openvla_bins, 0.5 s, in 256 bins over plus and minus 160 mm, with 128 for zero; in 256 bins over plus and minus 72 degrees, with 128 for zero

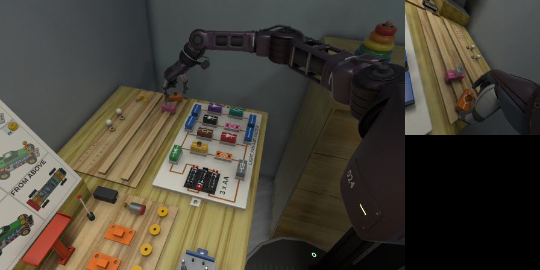R -97 -153 896, -1 72 70, -96 18 -21, 37, tips 12 5 104, 12 73 105, 5 36 62, -8 34 56, -18 33 50. Base. Camera 568, 2 -72 -70

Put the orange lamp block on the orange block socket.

127 137 137 128 128 128 90 128 133 128 128 123 128 128 128 128 128 128 128 128 128 128 128 128 128
